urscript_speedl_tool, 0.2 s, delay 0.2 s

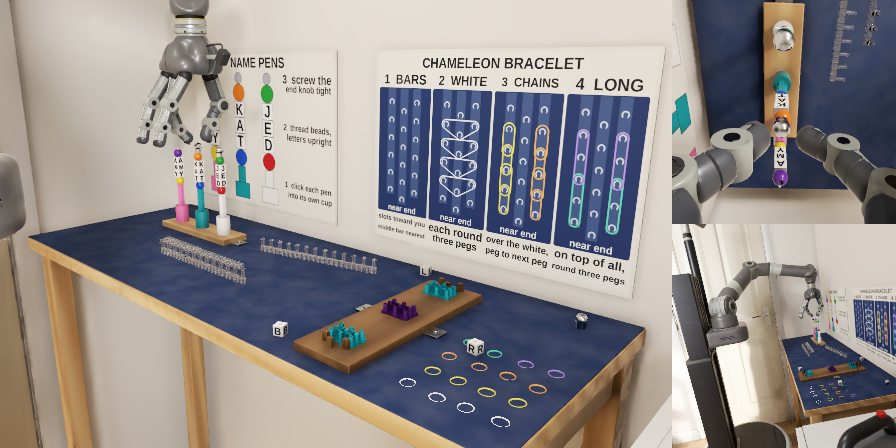R -268 133 1171, -1 100 0, -70 -1 -72, 18, tips 0 -22 176, 30 96 176, 0 19 178, -30 95 176. Base. Camera 336, 0 26 97, 100 0 0

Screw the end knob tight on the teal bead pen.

speedl(in_tool([0.004, -0.003, -0.004, -0.01, 0.02, -1.91]), a=5)
rq_move(219)
set_thumb([0.000, 0.000, 0.000])
set_index([0.000, 0.048, -0.039])
set_middle([0.000, 0.000, 0.000])
set_ring([0.000, 0.020, -0.019])
set_base([0.000, 0.000, 0.00])
